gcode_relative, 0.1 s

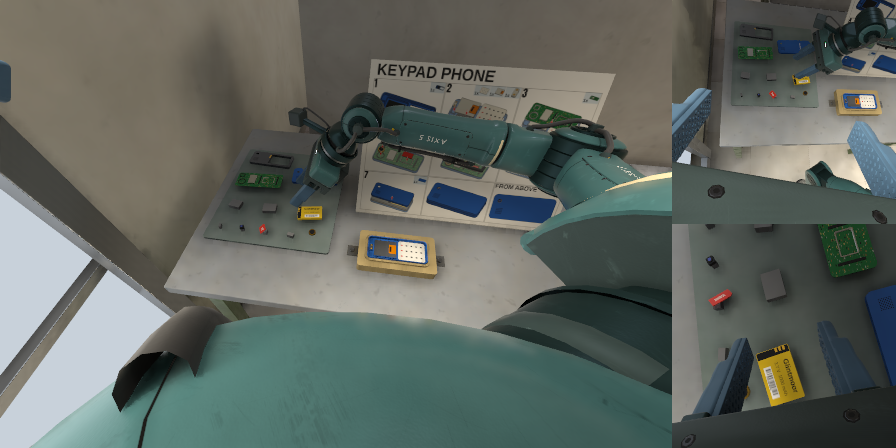R 504 -138 70, 29 49 -82, 85 -52 -1, 53. L 350 115 419, 50 -53 -68, -71 -70 3, 110. Base. Head -25 52. Camera 98 -32 485, 56 -26 -79, -42 -91 0

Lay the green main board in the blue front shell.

T1 G91 G1 X20.0 Y10.4 Z0.6 A0.3 B-0.2 C0.3 S55.6
